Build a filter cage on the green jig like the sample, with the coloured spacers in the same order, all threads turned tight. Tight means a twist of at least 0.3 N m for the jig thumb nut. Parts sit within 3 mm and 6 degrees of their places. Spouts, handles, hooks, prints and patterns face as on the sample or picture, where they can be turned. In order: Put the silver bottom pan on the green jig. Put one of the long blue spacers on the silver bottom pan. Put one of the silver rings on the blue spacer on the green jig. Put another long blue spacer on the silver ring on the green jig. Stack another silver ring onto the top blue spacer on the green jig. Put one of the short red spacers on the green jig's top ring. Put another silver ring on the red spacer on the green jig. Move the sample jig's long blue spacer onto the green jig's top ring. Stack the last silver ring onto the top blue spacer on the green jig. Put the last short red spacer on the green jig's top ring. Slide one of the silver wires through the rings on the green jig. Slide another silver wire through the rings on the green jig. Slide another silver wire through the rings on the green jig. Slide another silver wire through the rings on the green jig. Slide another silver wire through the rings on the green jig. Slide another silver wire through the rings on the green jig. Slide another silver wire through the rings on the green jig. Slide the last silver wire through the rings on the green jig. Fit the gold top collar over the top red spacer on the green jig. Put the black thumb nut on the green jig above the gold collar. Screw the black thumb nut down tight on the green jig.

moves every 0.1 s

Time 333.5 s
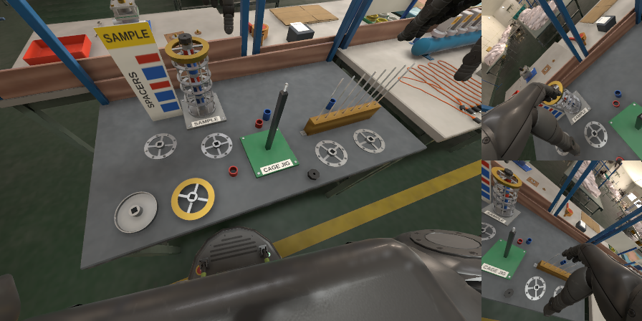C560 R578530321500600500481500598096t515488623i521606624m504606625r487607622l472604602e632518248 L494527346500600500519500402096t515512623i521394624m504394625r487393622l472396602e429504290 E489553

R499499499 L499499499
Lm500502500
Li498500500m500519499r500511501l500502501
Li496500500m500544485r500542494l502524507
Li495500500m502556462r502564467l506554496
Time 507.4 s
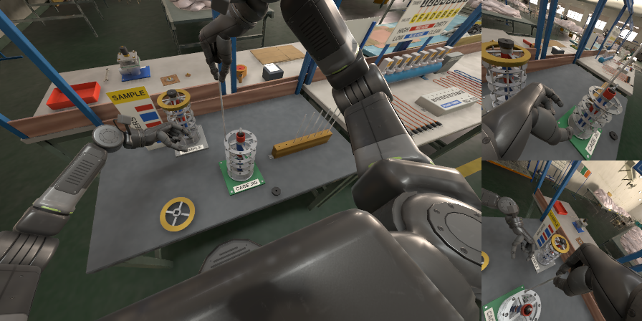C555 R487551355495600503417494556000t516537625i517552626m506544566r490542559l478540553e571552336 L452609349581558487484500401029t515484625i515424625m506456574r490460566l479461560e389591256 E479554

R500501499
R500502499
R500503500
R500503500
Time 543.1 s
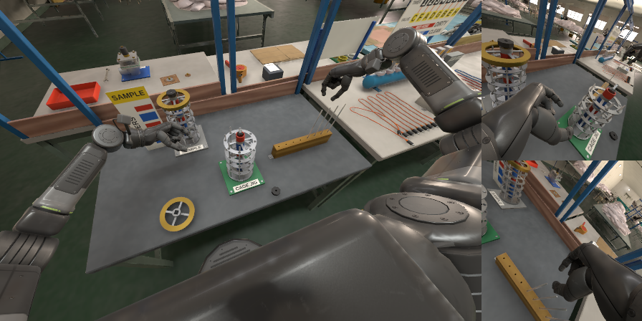C555 R587590393497600504433495574012t515528624i515566625m506543574r490540566l479539559e620557300 L452608349581558487485500401029t515484625i515424625m506456574r490460566l479461560e389591256 E479554

R503528500
R501519499
R500509499
R499503498
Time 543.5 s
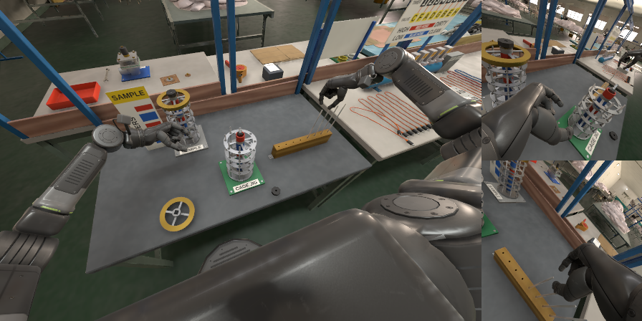C555 R589600393497600504434494575012t515528624i515566625m506543574r490540566l479539559e621558298 L452608349581558487484500401029t515484625i515424625m506456574r490460566l479461560e389591256 E479554

hold
hold
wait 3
R498498500
hold
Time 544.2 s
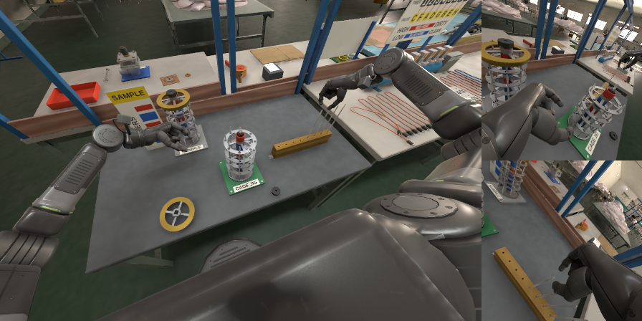C555 R588600393497600504434494575012t515528624i515566625m506543574r490540566l479539559e621558298 L452608349581558487485500401029t515484625i515424625m506456574r490460566l479461560e389591256 E479554

R499498499
hold
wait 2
R498506500t500504500i500496500
R497514501
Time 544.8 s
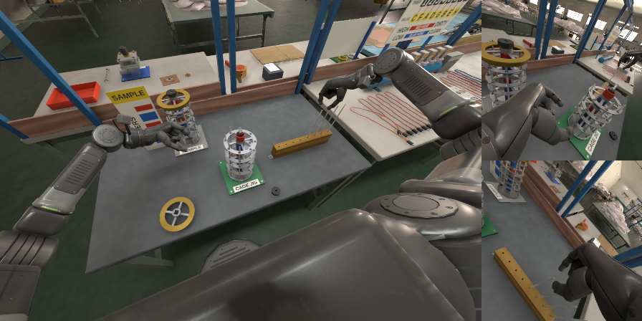C555 R588600393497600505434494575011t515529624i515566625m506543574r490540566l479539559e621558299 L452608349581558487484500401029t515484625i515424625m506456574r490460566l479461560e389591256 E479554

R498518501499500500500t500504500i500496500
R499515500t500504500i500496500
R499511499i500496500
R499507499t500503500i500495500
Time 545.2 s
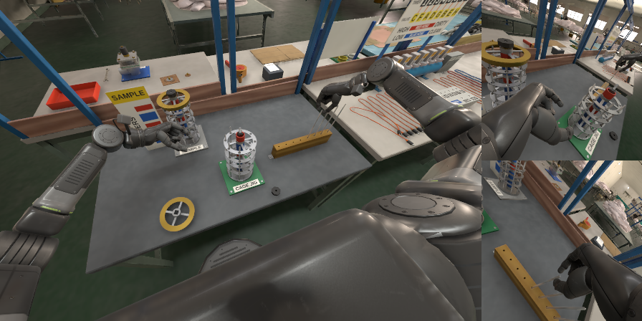C555 R588607393496600503434495575003t515534624i516560625m506543574r490540566l479539559e620560299 L452608349581558487484500401029t515484625i515424625m506456574r490460566l479461560e389591256 E479554

Rt500504500i501495500
Ri501495500
Rt500504500i501495500
Rt499504500i500495500
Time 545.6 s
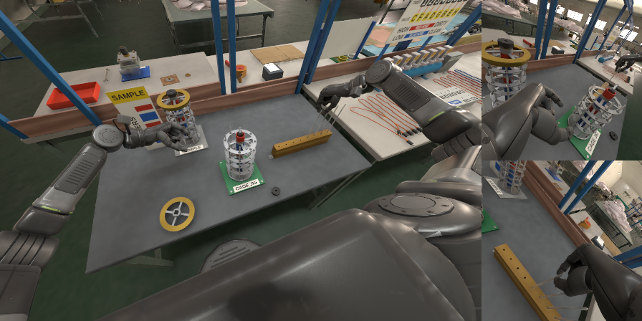C555 R588608394497600504434495575000t515537624i516555626m506543574r490540566l479539559e620561299 L452608349581558487484500401029t515484625i515424625m506456574r490460566l479461560e389591256 E479554

Rt500501499i500498499
Rt501505498i501494497m500500499r500500498l500500499
Rm501500497r500500497l501500497
Rt501509498i501494498
